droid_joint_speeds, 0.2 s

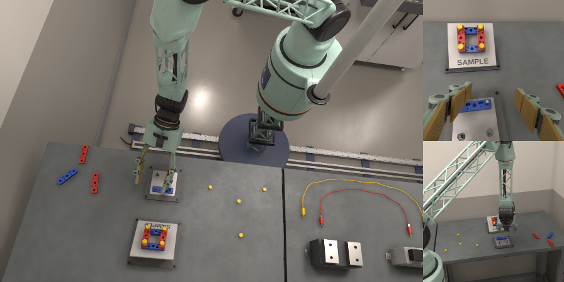R joints -35 54 126 -41 -42 1, 564 560 91, 15 64 -75, 97 -24 -1, 92. Torso joints 347. Base. Camera 443 903 1226, -7 -43 -90, -99 -8 12

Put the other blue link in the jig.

[-0.09, 0.00, -0.01, 0.78, 0.00, 0.00, 0.48, 0.000, 0.000, 0.000, 0.00]
